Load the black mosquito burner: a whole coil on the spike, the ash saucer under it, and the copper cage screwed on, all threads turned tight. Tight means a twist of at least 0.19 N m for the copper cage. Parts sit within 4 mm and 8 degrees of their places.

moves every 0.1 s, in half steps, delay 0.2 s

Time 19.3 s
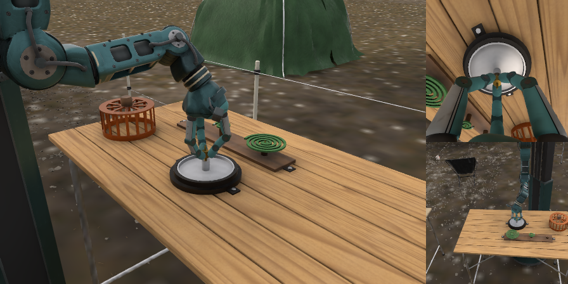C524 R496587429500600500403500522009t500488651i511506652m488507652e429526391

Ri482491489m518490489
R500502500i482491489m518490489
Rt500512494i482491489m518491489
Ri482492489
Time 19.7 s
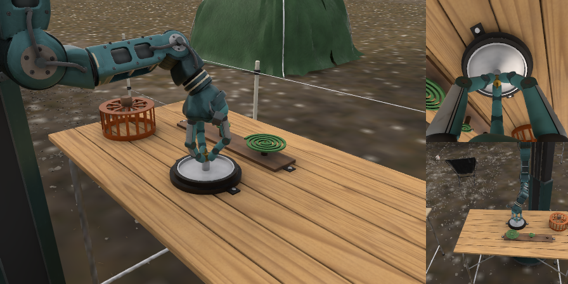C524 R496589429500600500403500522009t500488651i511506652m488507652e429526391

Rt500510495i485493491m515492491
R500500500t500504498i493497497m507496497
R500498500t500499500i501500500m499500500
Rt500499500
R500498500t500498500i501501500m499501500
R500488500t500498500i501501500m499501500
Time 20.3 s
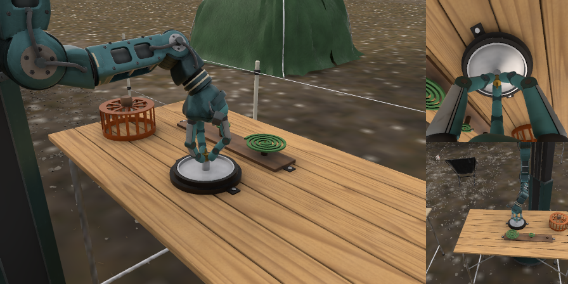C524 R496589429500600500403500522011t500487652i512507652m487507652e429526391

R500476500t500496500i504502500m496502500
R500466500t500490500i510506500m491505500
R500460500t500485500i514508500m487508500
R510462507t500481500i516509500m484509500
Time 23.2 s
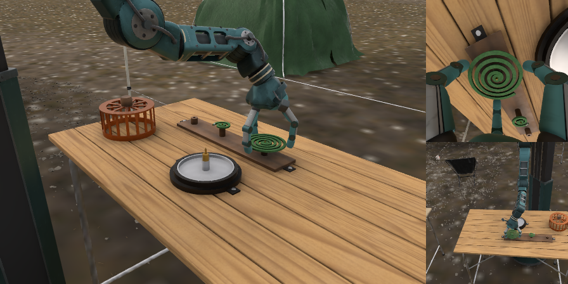C524 R533590453500600500403500524105t500436653i552530653m449529653e465516419

Rt500501500i492495499m508496499
Rt500505500i488493499m512493499
Rt500507500
hold
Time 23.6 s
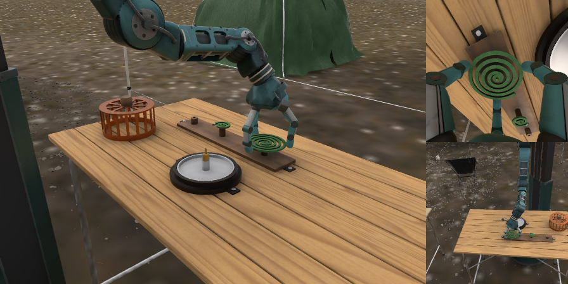C524 R533590453500600500403500524102t500437653i550529653m451528653e465516418

hold
R500490500
R500480500
R500472500i490493500
R498466498
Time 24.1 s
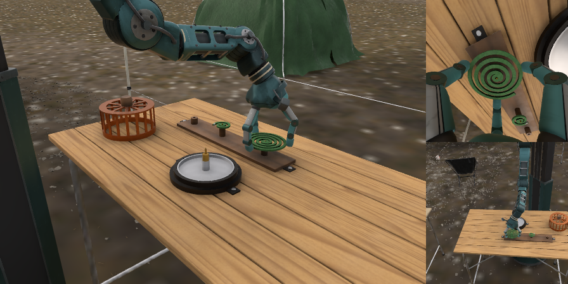C524 R533589453500600500403500524100t500437653i549528652m452528652e465516418

R485466491
R467470480
R440474464
R415474449
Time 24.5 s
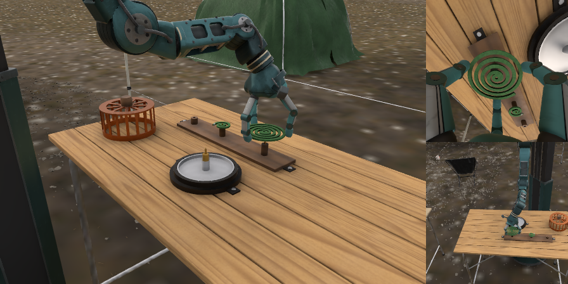C524 R531582451500600500403500524100t500437653i549528652m452528652e462518416

R396478437500498502500i490493500
R388484433i490493500m510493500
R398496440i490493500m509493500
R417508451i490492500m509493500
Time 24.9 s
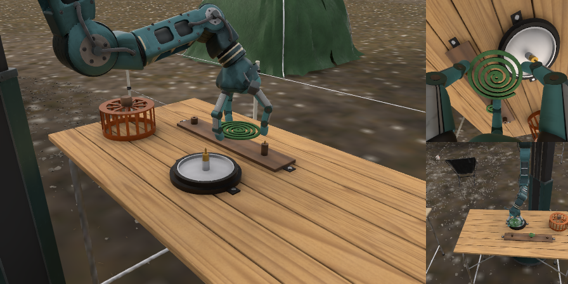C524 R512577440500600500403500523100t500437653i549528653m452527652e446525405

R448522469i490492499m509493499
R477530487i490492499m509493499
R494522496i490492499m509493499
R500510500i491492499m509493499
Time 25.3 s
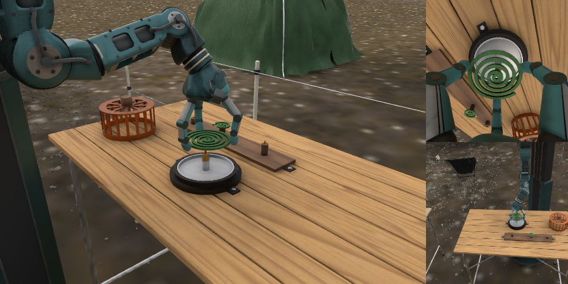C524 R496580431500600500403500523100t500437653i549528653m452527653e429527391

R500504500i491492499m509493499
Ri491492499m509493499
Ri491492500m509493500
Ri491492500m509493500
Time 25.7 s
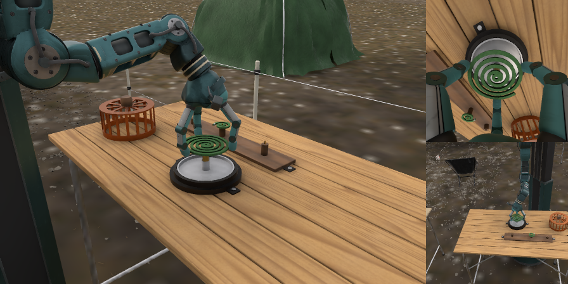C524 R496582431499600500403499523100t500437653i549528652m453527652e429527391

Ri491491500m509493500
R500502502i491491499m509492499
R498506502i491491499m509492499
R498508502i491491499m509492499
R498510500i491491499m508492499
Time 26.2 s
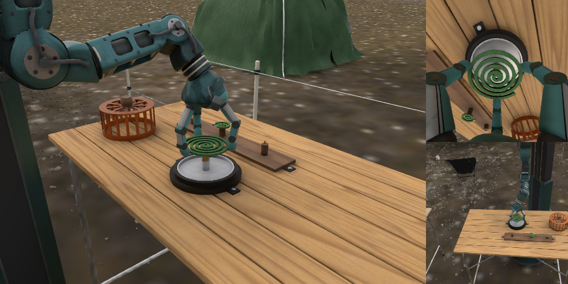C524 R496582431499600500403499523100t500437653i549528653m452527653e429527391

R500512500t500507500i491491499m508492499
R500512500i491491500m508492500
R500510500i492491500m508492500
R500510500i492491500m508492500
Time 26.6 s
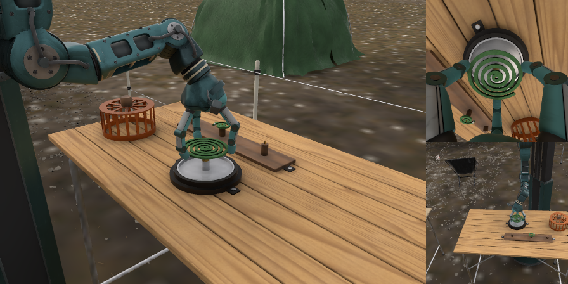C524 R495584431499600500403499523100t500437653i549528652m452527653e429527391

R500510500i491491500m508492499
R500504500500498498500i491491500m508492499
Rt500507501i491491500m508492499
R500500500500500500500i491490499m508492499
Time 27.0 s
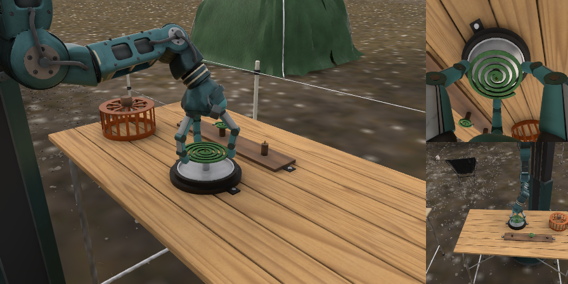C524 R495586431499600500403499523100t500437652i549528652m452528653e429527391

Ri491490499m508492499
Rt500504500i495495500m504496500
R500498500t500501500i500499500m501500500
Rt500499499i501501500m499500500
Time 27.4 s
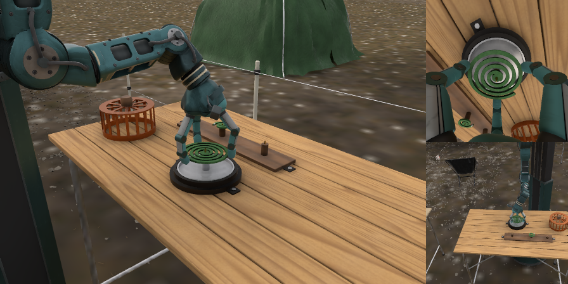C524 R495586431500600500403500523100t500437653i549528652m452528653e429527391

R500496500t500498500i501501500m499501500
R500492500t500498500i502501500m498501500
R500484500t500497500i502501500m498501500
R500476500t500495500i506504500m492505500
